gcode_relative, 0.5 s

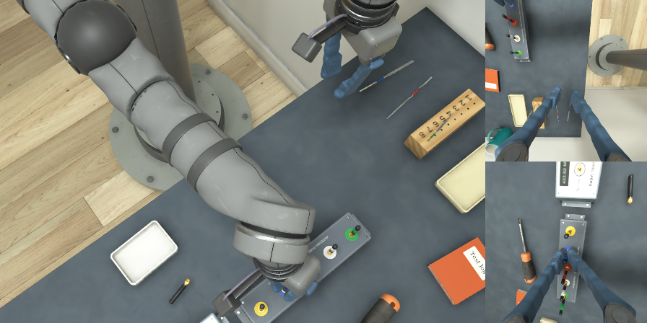R 756 -66 68, 19 5 -98, -90 -38 -19, 7. L 540 140 216, 0 0 -100, -100 0 0, 22. Camera 801 -167 821, -33 18 -93, 48 88 0

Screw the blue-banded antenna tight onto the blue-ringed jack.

T1 G91 G1 X-0.6 Y0.5 Z0.2 A0.5 B-0.3 C-1.8 S21.7
T2 G91 G1 X0.0 Y0.1 Z0.0
